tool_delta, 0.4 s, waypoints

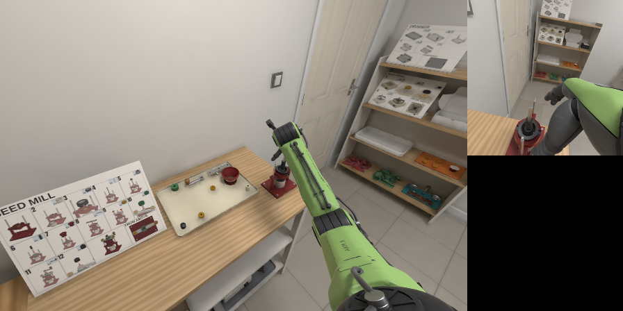R 213 477 633, -17 92 36, 89 -2 46, 96, tips 15 -12 123, 24 106 124, 6 106 125, -10 40 66. Base. Camera 1581, 0 61 80, 100 0 0

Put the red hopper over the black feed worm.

R502498501500500500500t500500500i501500500m500500500r500500500 B500500589
